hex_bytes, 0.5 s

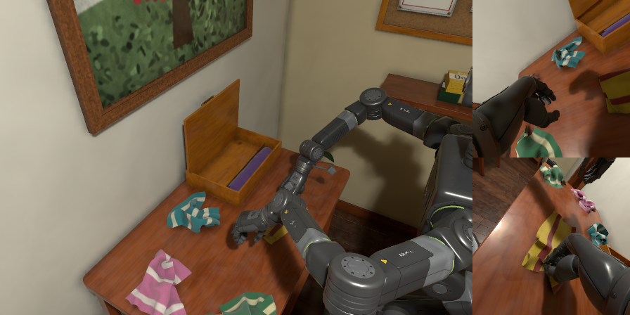R 221 967 931, 0 100 0, -68 0 -74, 0, tips 14 36 124, 23 45 124, 3 46 124, -13 47 122, -28 49 109. L 45 851 682, 0 100 0, 92 0 -39, 21, tips 15 -29 124, 21 -65 125, 4 -65 125, -13 -65 121, -27 -67 110. Camera 982, 0 62 78, 100 0 0

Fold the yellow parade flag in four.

7F3847676800800800FFF800800800800800800800800800800800800800800800800800800800800800C7E800800800800800800800800800800800800800800800
